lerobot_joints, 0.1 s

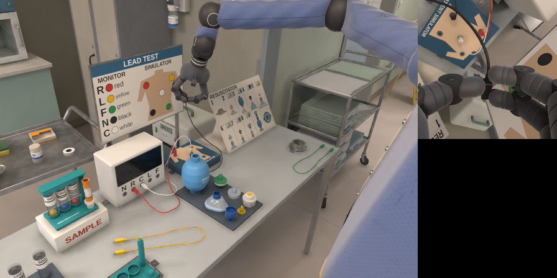R joints 98 35 -98 88 -74 -11 101, 960 -206 333, 37 1 -93, 70 66 28, 3, tips 0 -14 159, 15 10 161, -15 13 161. Torso joints 809. Base. Camera 31 584 862, 61 -61 -50, -69 -72 2
{"j1.pos": 97.7, "j2.pos": 35.2, "j3.pos": -97.7, "j4.pos": 88.1, "j5.pos": -73.6, "j6.pos": -10.8, "j7.pos": 100.9, "grip.pos": 2, "thumb_x.pos": 0.0, "thumb_y.pos": -14.0, "thumb_z.pos": 159.0, "index_x.pos": 15.2, "index_y.pos": 9.9, "index_z.pos": 160.6, "middle_x.pos": -15.2, "middle_y.pos": 12.7, "middle_z.pos": 161.3, "t1.pos": 808.7, "forward.pos": 0.0, "left.pos": 0.0, "turn_left.pos": 0.0}

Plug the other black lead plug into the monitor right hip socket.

{"j1.pos": 96.6, "j2.pos": 30.8, "j3.pos": -96.8, "j4.pos": 86.9, "j5.pos": -73.2, "j6.pos": -11.4, "j7.pos": 99.4, "grip.pos": 0, "thumb_x.pos": 0.0, "thumb_y.pos": 3.0, "thumb_z.pos": 147.9, "index_x.pos": 15.2, "index_y.pos": -4.1, "index_z.pos": 152.6, "middle_x.pos": -15.2, "middle_y.pos": -3.3, "middle_z.pos": 152.3, "t1.pos": 809.0, "forward.pos": 0.0, "left.pos": 0.0, "turn_left.pos": 0.0}
